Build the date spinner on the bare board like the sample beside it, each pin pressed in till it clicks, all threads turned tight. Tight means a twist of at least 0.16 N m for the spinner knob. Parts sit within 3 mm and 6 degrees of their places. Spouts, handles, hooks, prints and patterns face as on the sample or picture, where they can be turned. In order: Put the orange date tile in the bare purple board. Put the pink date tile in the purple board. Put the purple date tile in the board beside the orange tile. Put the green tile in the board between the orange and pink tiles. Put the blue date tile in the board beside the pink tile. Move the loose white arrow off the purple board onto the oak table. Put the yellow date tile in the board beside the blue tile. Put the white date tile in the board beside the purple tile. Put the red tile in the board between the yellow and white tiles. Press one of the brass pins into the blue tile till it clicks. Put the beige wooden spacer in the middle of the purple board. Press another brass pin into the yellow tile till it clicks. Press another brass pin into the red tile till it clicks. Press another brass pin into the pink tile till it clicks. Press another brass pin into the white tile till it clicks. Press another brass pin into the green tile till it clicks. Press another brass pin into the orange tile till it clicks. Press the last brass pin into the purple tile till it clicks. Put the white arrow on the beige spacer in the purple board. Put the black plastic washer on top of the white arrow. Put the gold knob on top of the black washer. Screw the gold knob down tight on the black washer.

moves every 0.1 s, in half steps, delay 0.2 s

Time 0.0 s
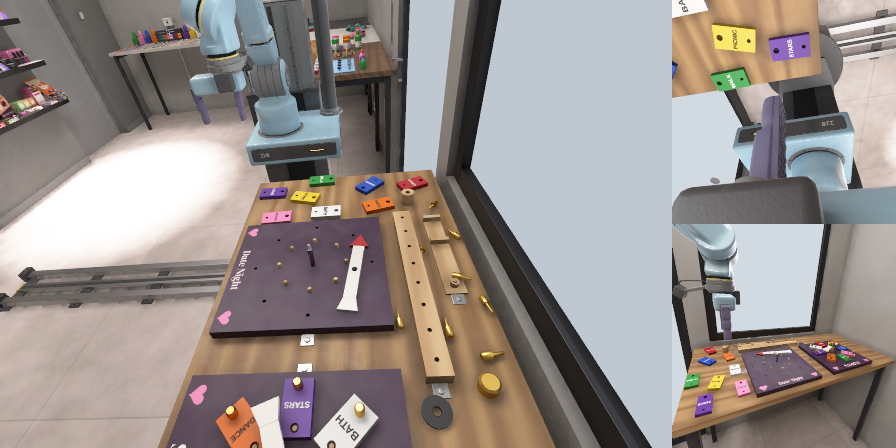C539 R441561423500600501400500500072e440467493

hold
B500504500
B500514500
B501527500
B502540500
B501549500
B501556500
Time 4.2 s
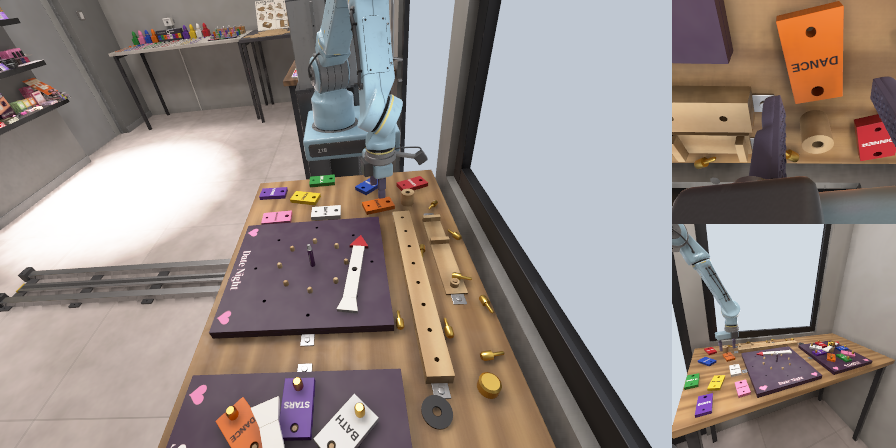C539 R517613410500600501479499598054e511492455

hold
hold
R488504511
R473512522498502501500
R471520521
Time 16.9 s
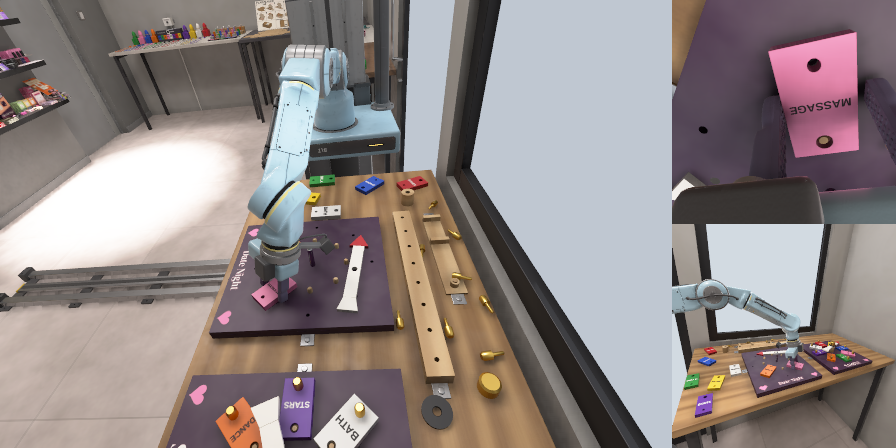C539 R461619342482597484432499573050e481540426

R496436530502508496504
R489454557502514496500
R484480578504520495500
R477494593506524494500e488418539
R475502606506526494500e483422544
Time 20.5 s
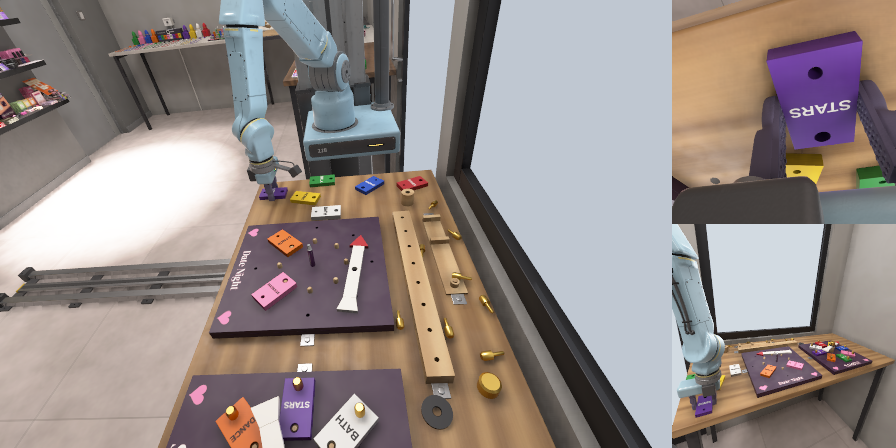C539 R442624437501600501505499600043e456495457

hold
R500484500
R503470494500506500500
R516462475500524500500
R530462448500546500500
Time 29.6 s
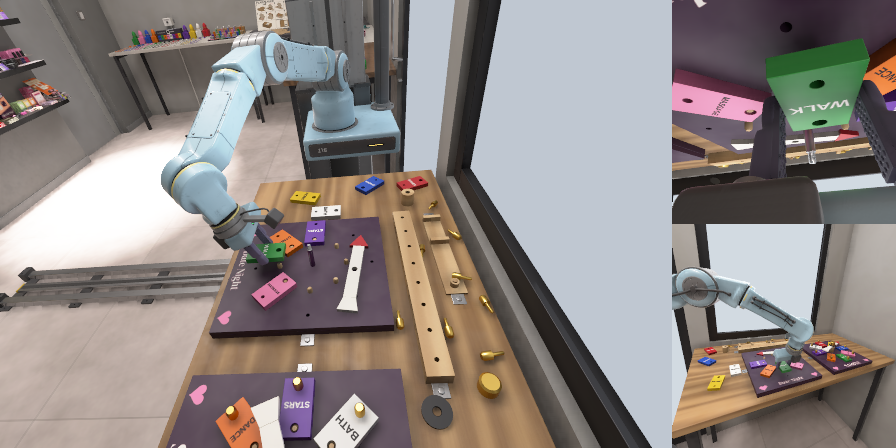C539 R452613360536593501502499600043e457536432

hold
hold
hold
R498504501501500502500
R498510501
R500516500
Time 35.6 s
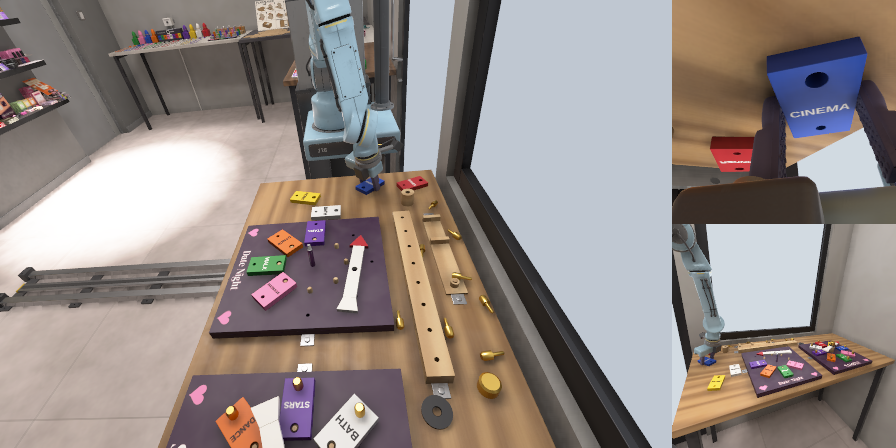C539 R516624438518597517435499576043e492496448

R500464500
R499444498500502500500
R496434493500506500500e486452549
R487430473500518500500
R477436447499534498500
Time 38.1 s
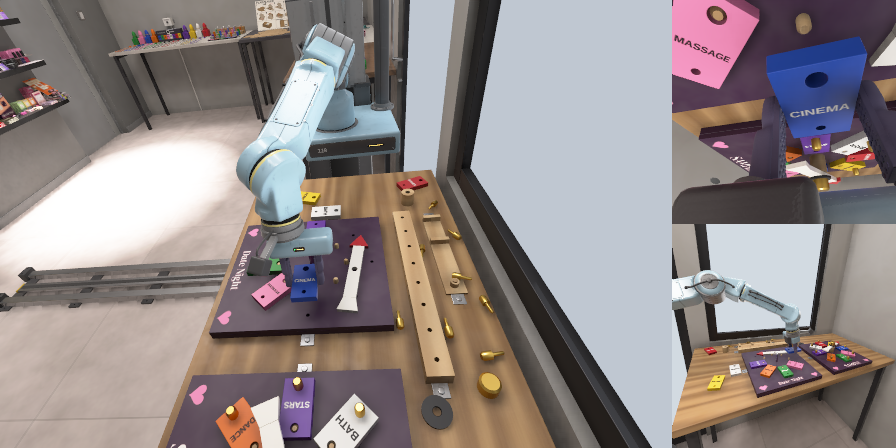C539 R470609339500597477600500498043e492537427

hold
hold
hold
R500504500
R500508500
R500514500499502503500
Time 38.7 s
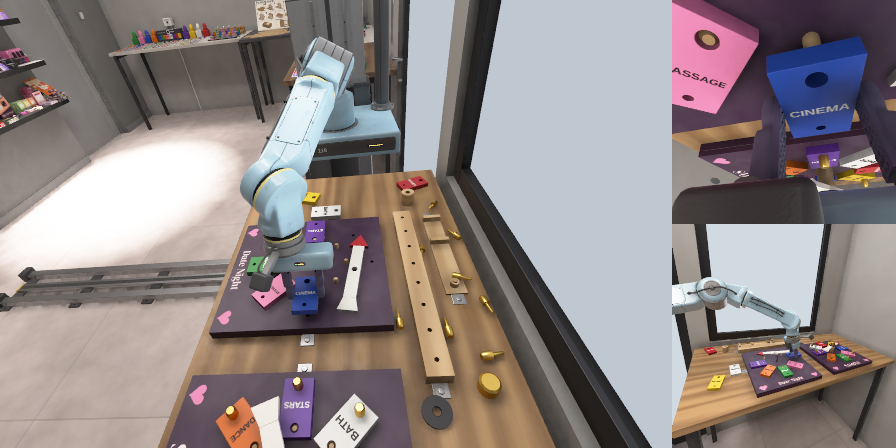C539 R469614339500597477600500498043e491540426

R500518500
R501518502500500500500
R498514501
hold
hold
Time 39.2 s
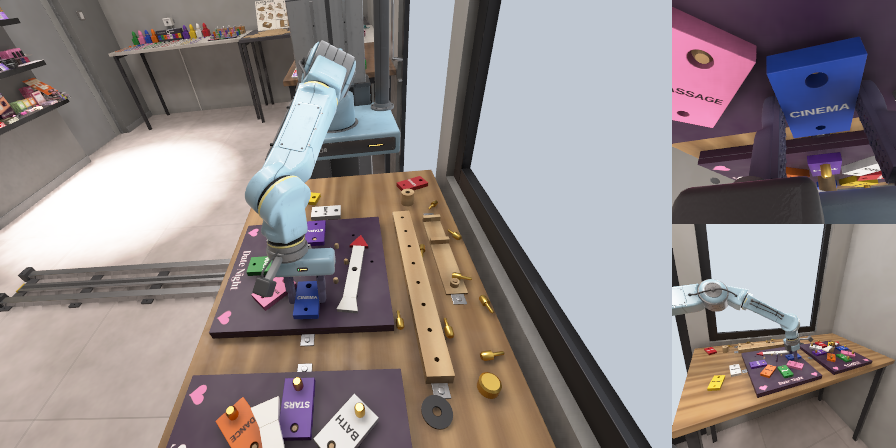C539 R469619339499597476600501497043e492542425

hold
R500500500500500500510
R500500500500500500507
hold
R500500500
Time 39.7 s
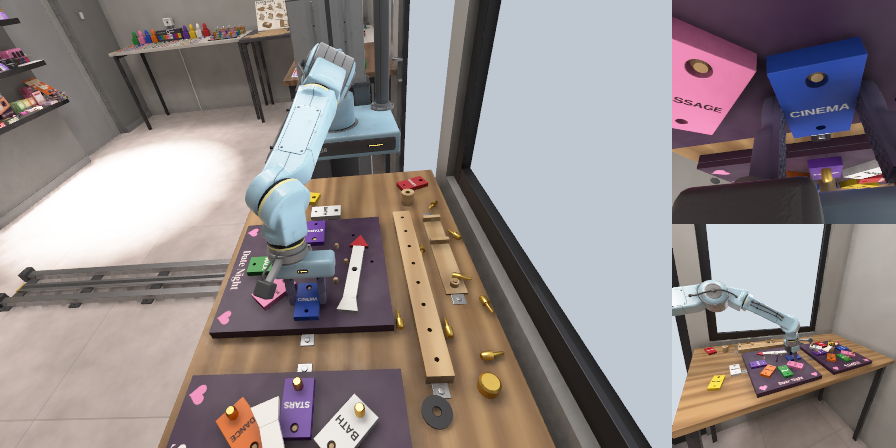C539 R469619339499597476600500497046e492542425

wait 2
R500484500
R500466500500498500500
R504444502500484500500
R510436506503468501484
R521454513503440501500
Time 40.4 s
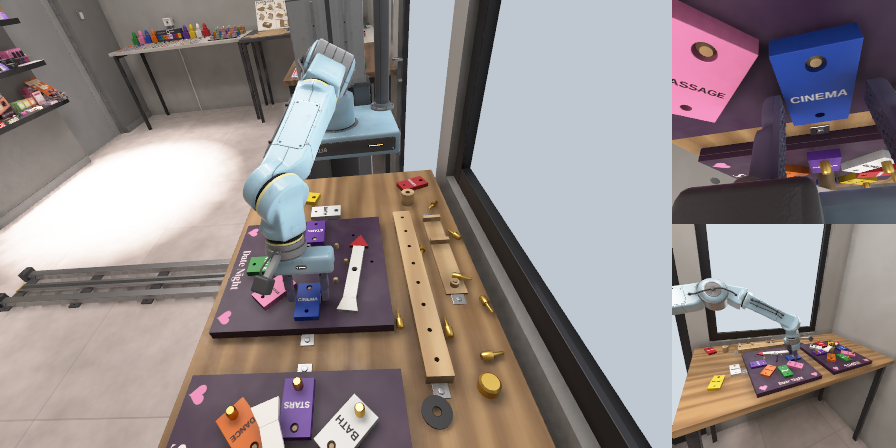C539 R469614339499597476600501499050e491538426

R535482517503414501500
R539504519505402502500
R540512521504398502500
R542514522504394502500
R541512523504396502500
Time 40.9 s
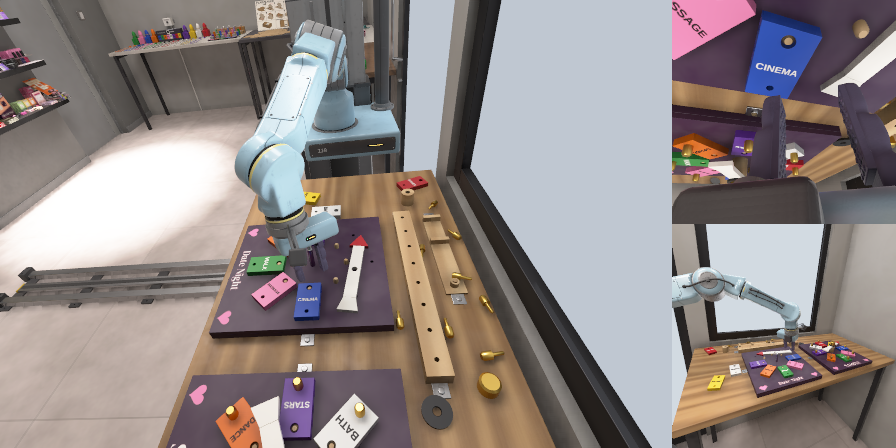C539 R476606343512598482583500556034e488533428

R539514519502400503500
R537514520500396504500
R538514522500398504500
R538514522500396504500
R537514520498396504500
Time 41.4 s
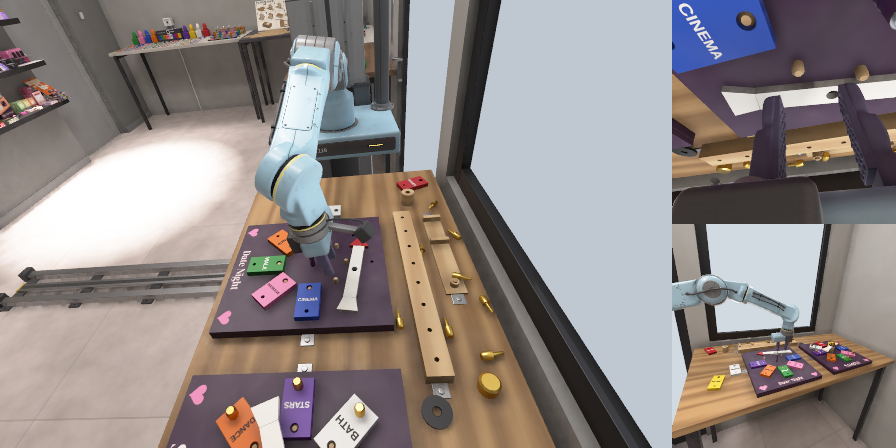C539 R487610348518598500498500600034e486538427

R536514519498398504500
R534512520498400504500
R530512517497410502500
R526508513498430501500
R516504507498456501500
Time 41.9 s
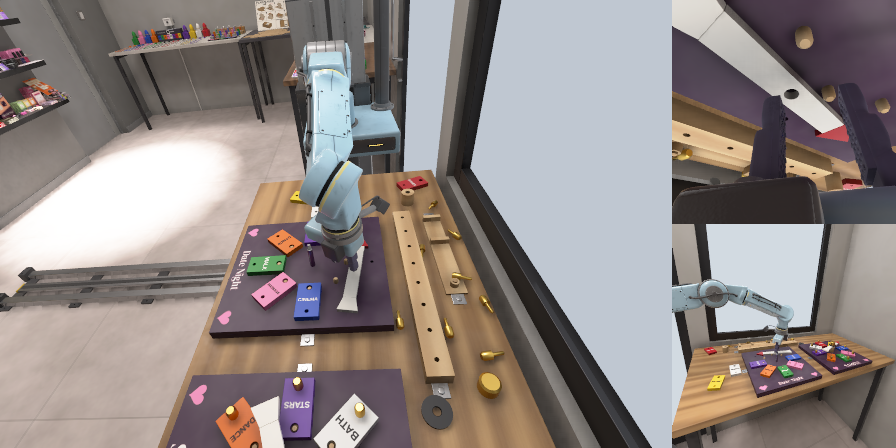C539 R498614354506599512411500546034e493538426

R506502503498478501500
hold
R500500500500500500500
hold
R500500500
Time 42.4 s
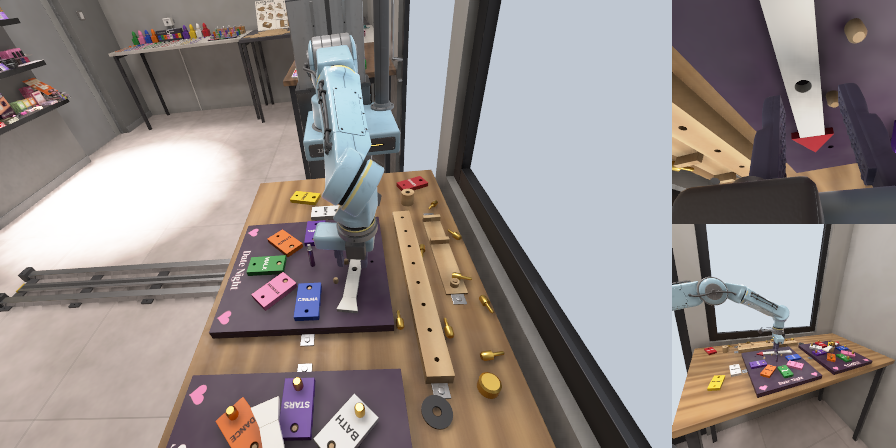C539 R500615356502599512402499519034e495537427

R500508500
R500518500
R500520500
R498518501
R498512501
hold
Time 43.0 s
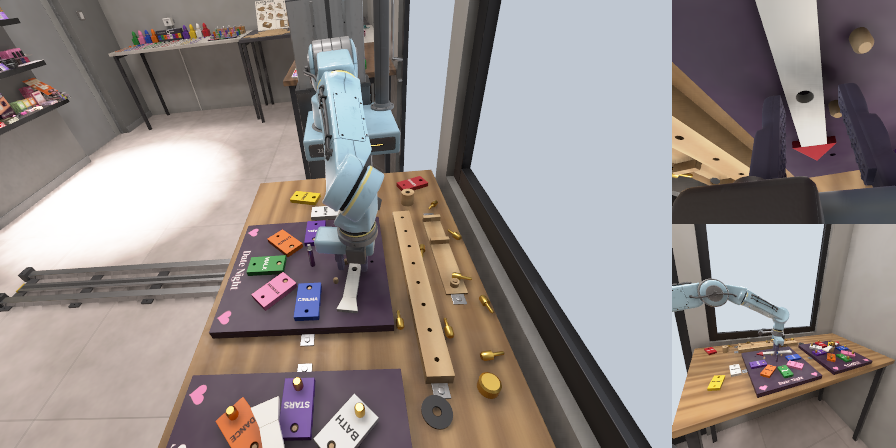C539 R501618356502599513402500519034e495539426

hold
R498500501500500500486
hold
hold
hold
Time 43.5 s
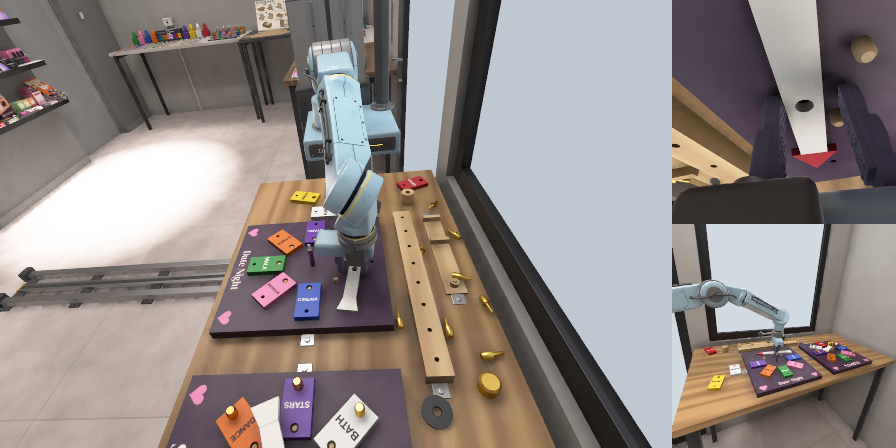C539 R500619356502599513402500519034e495540426

hold
hold
R500500500500500500495
hold
hold
hold
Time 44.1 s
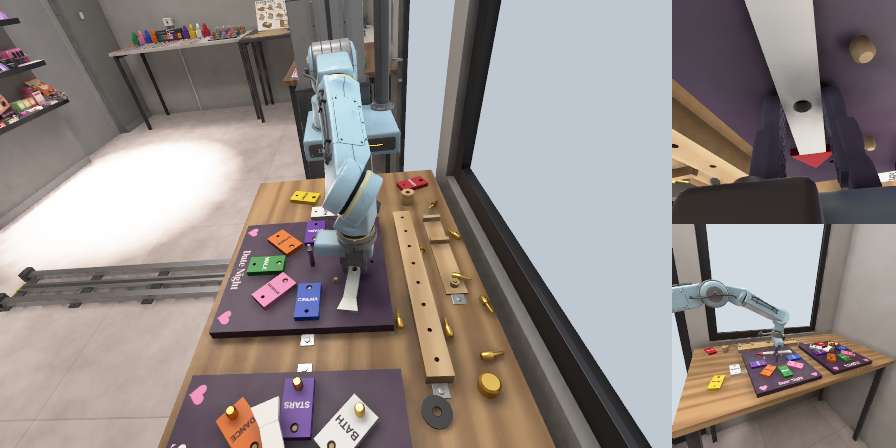C539 R500619356502599513402500519023e495540426

hold
R500482500
R500468504500502500500
R500468528500512500500
R499476551500522500500
R498480565500530500500
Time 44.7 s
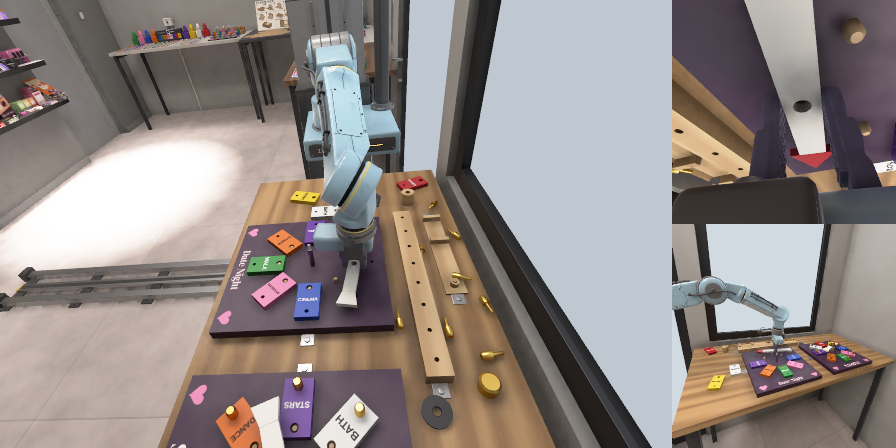C539 R500615359503599512403500523023e495533428

R497490575502534499500
R498498586502538499500
R496500594501542502500
R497500605501546502500
R497500612502550499500
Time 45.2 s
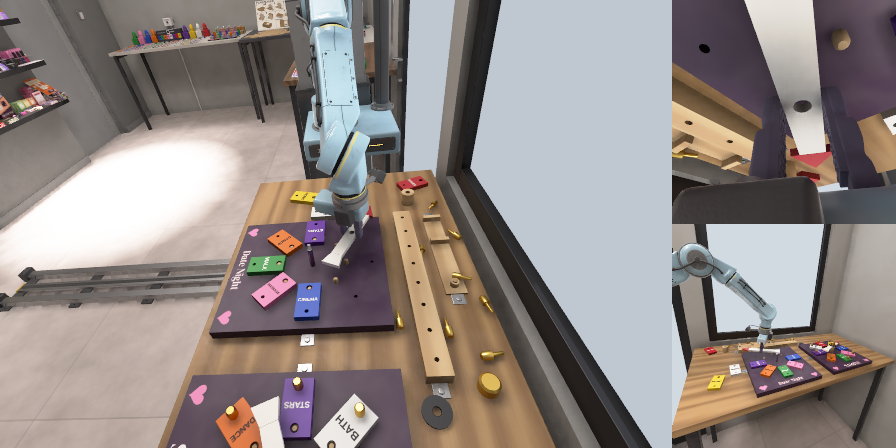C539 R500612381507599511416500554023e495509439

R495500618502552499500
R496502622502554499500
R496502622503554501500
R496500622503554501500
R496500622500554500500
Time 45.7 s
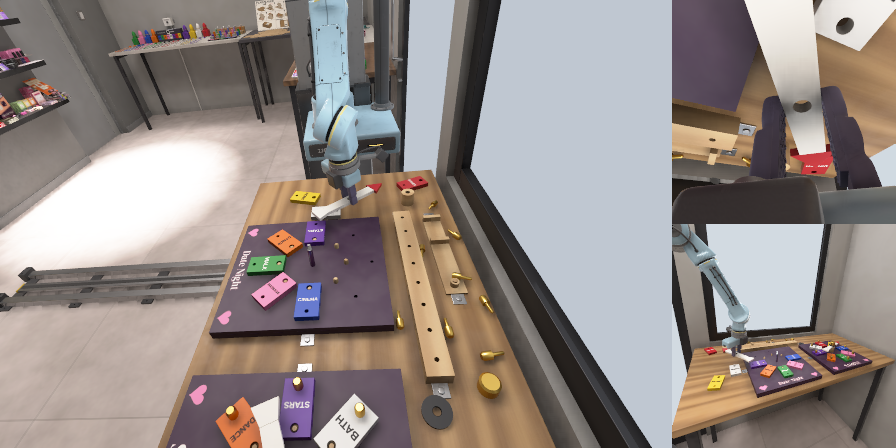C539 R499612410511599506449500586023e496494450

R496506622500554500500
R496518610502548499500
R496530587502538499500
R496534550502522499500
R498530522502508499500
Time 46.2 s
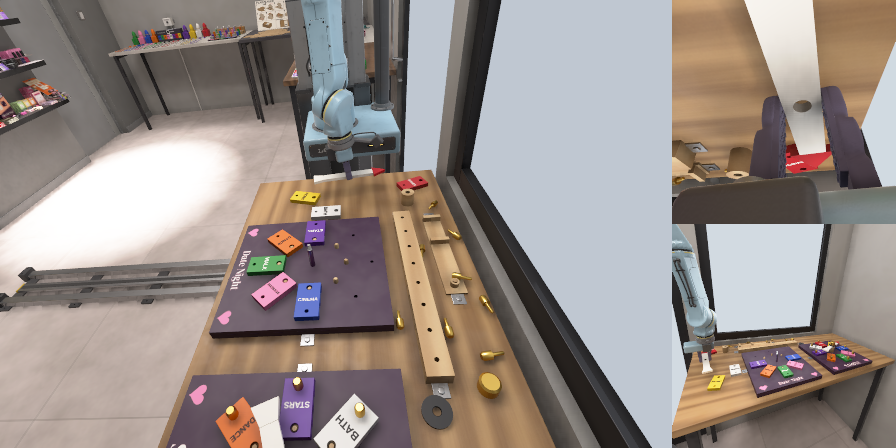C539 R498615441512599501495500600023e491484461

R500516504500502500500
hold
hold
R500506500
R500510500
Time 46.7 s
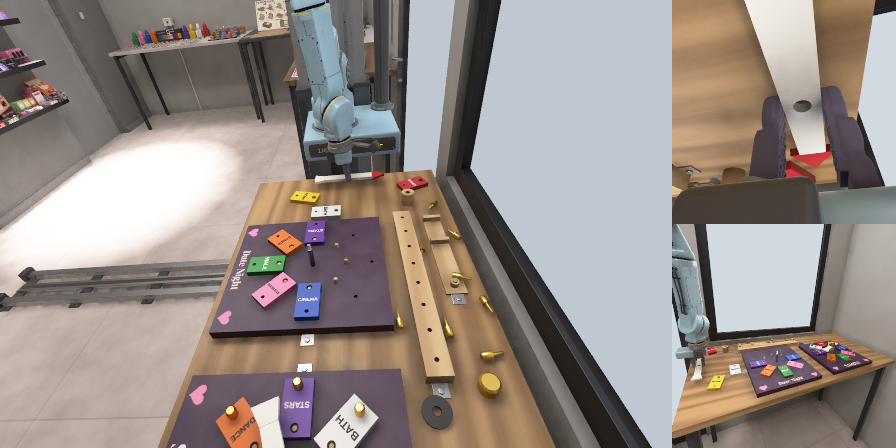C539 R498619446513599500503500600023e482488457

R500514500
R500514500
R500514500501500502500
R500512500
R500508500
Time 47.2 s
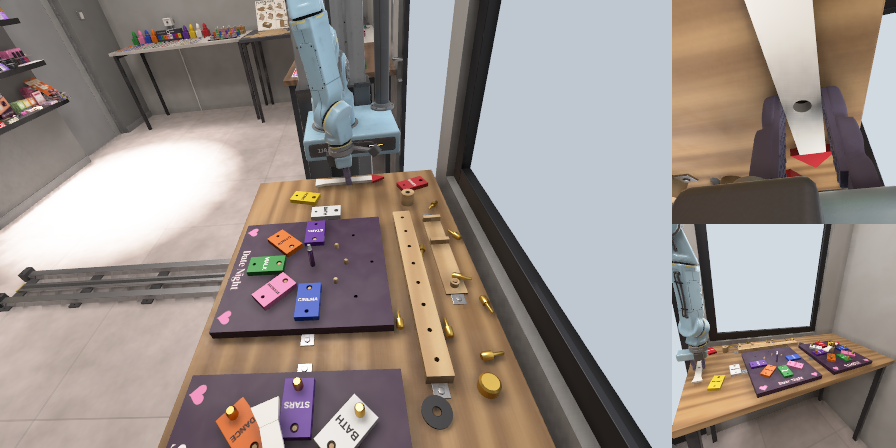C539 R498623446513599500502499600023e480491454

hold
hold
hold
R500502500500500500510
R500502500500500500507
hold
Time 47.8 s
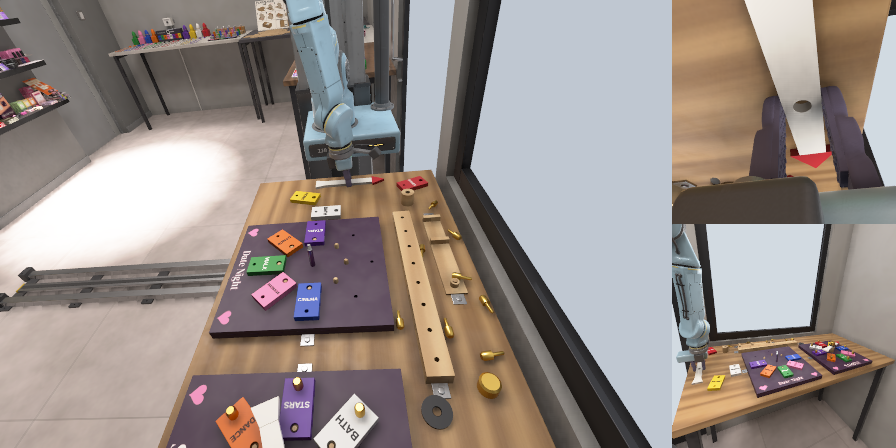C539 R498624446512599501502499600024e480492453

hold
hold
hold
R501484497
R496468493
R468464479499508503500
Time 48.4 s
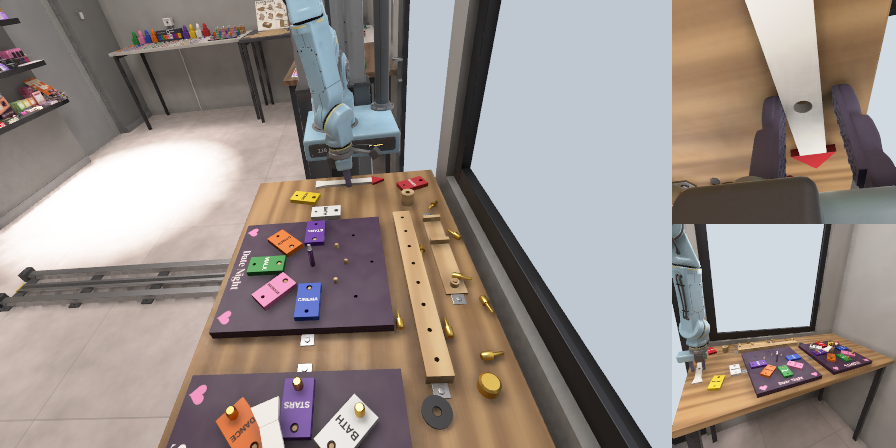C539 R498624446512599501503499600030e480492453

R436468460499518507523
R413480448500524509500e516490507
R398490441501526511500e503506489
R397500444503526510500e499520478
R408504447503524510500e499526473
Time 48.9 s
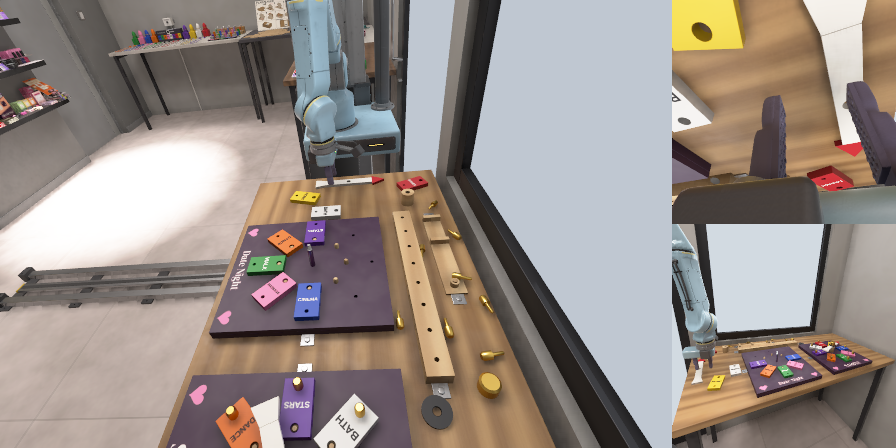C539 R483616437507600499516499599045e486486459

R439514466502516508500e494526473
R467520482500510504500e492522477
R486514492
R496504498
hold
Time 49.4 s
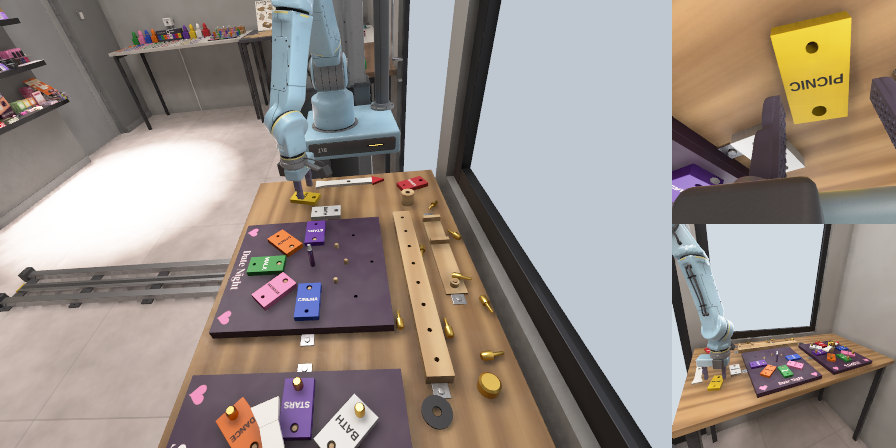C539 R465619427501600501532499595053e485492452

hold
R501510502
R501520502
R499524503
R499522503
R501514502
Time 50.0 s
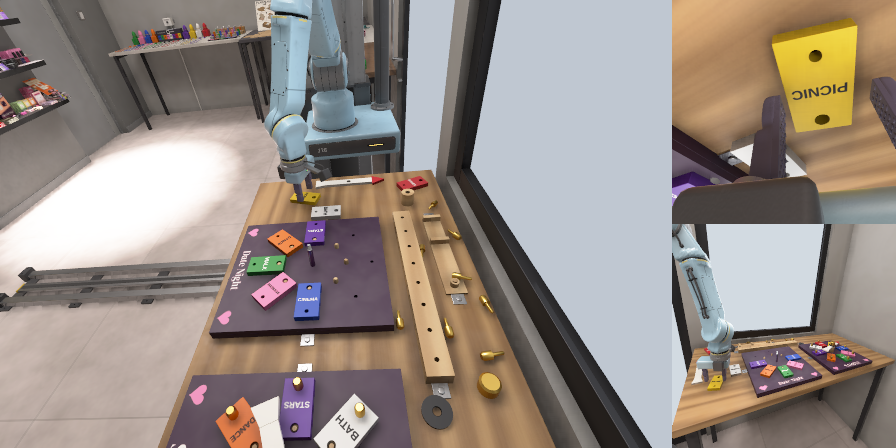C539 R465621427500600501532499595053e483494451

hold
hold
R500500500498500501487
hold
hold
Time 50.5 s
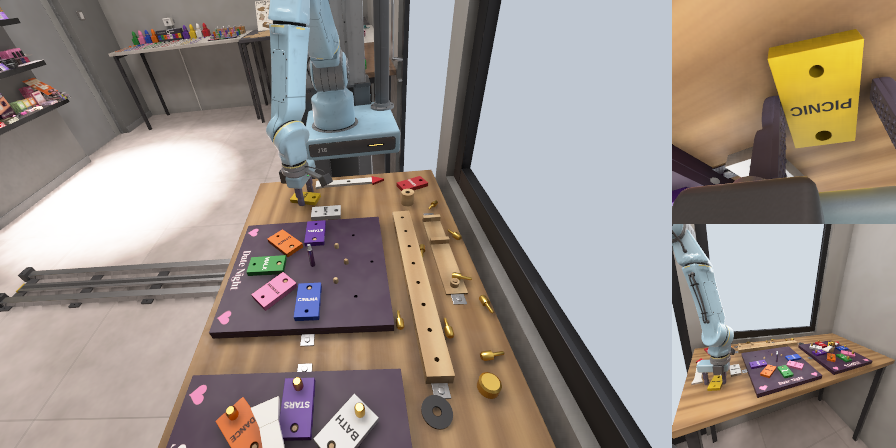C539 R465624427500600501532499595053e482496449

hold
R501500502500500500495
hold
hold
hold
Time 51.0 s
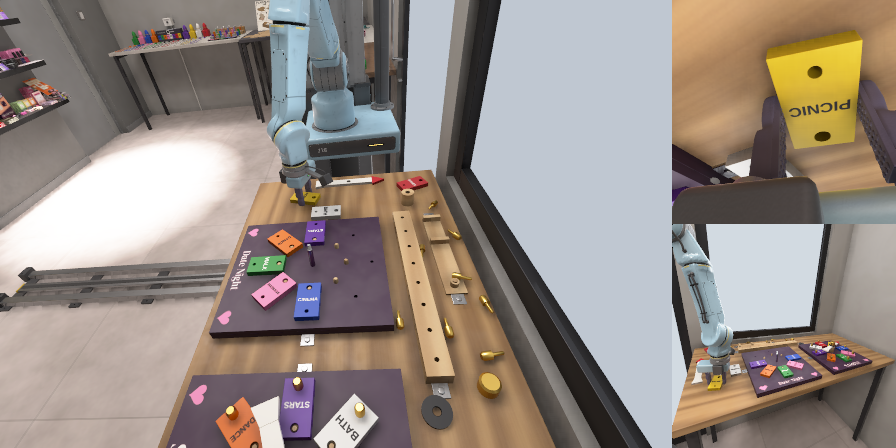C539 R465624427500600500532500595043e481496449

R500484500
R500466500
R500448500500498500500
R503434494502494499500
R510430476502478499500
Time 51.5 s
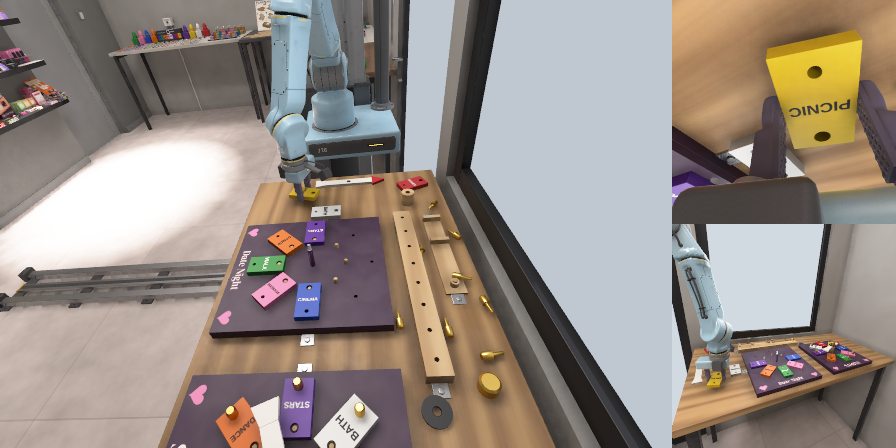C539 R465619428500600500532500595043e483493451

R518436455500456500500
R530456428500430500500
R540480408500410500500
R545494396500400500500
R543496397498398501500
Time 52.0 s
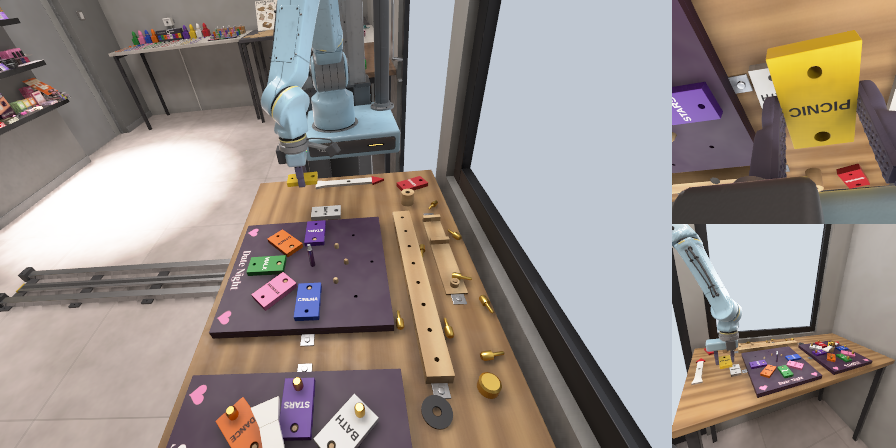C539 R470603415500600501490499599043e491485459

R543494397498400501500
R544496395500398500500
R544496395500398500500
R543494397499398498500
R542494400499400498500
